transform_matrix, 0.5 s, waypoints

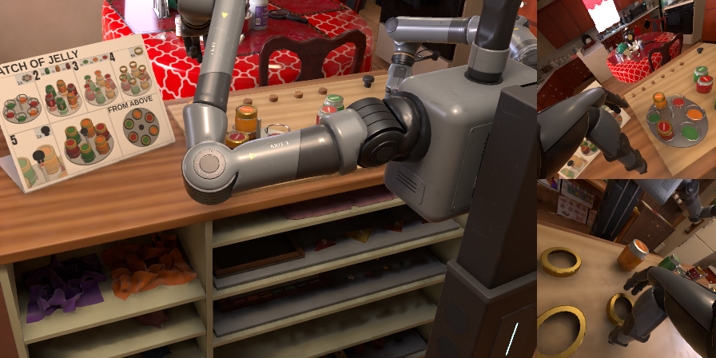R 581 -297 36, 0 -1 -100, -67 74 -1, 78, tips 17 0 124, 28 93 125, 6 95 125, -13 41 66. L 501 340 318, -3 -18 -98, -98 17 0, 95, tips 16 9 123, 29 -102 125, 6 -102 124, -13 -40 67. Base. Camera -694 875 870, 73 -42 -54, -48 -88 4
right matrix: -0.744 -0.668 0.005 0.581 -0.668 0.744 -0.007 -0.297 0.001 -0.008 -1.000 0.036; gripper: 0.078; thumb: 0.017 0.000 0.124; index: 0.028 0.093 0.125; middle: 0.006 0.095 0.125; ring: -0.013 0.041 0.066
left matrix: -0.171 -0.985 -0.027 0.501 -0.968 0.173 -0.180 0.340 0.182 -0.005 -0.983 0.318; gripper: 0.095; thumb: 0.016 0.009 0.123; index: 0.029 -0.102 0.125; middle: 0.006 -0.102 0.124; ring: -0.013 -0.040 0.067
base: 0.000 0.000 0.000

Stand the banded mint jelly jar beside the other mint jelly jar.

right matrix: -0.745 -0.667 0.007 0.581 -0.667 0.745 -0.007 -0.297 0.000 -0.010 -1.000 0.031; gripper: 0.038; thumb: 0.018 0.011 0.124; index: 0.027 0.081 0.125; middle: 0.006 0.083 0.125; ring: -0.013 0.041 0.067
left matrix: -0.171 -0.985 -0.026 0.501 -0.968 0.173 -0.180 0.340 0.182 -0.005 -0.983 0.318; gripper: 0.094; thumb: 0.017 0.009 0.123; index: 0.028 -0.102 0.125; middle: 0.006 -0.103 0.125
